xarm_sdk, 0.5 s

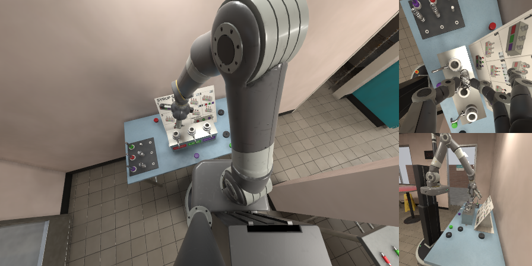R 432 276 257, 5 19 -98, 100 -6 4, 18, tips 0 -22 175, 30 100 175, 0 19 178, -30 108 170. Base. Head 0 63. Camera 4 156 944, 45 0 -89, -1 -100 0
arm.set_servo_cartesian([432.5, 275.8, 257.3, 177.6, -11.3, 86.9])
arm.set_gripper_position(103)
arm.move_thumb(0.0, -22.4, 175.3)
arm.move_index(30.3, 99.7, 174.8)
arm.move_middle(0.0, 19.3, 177.7)
arm.move_ring(-30.3, 108.2, 170.2)
base.move(0.0, 0.0, 0.0)
head.move(-0.4, 63.2)

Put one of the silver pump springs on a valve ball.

arm.set_servo_cartesian([454.2, 131.0, 260.8, 178.0, -15.2, 85.9])
arm.set_gripper_position(21)
arm.move_thumb(0.0, -1.0, 166.2)
arm.move_index(30.3, 99.3, 175.0)
arm.move_middle(0.0, -14.5, 160.9)
arm.move_ring(-30.3, 108.4, 170.3)
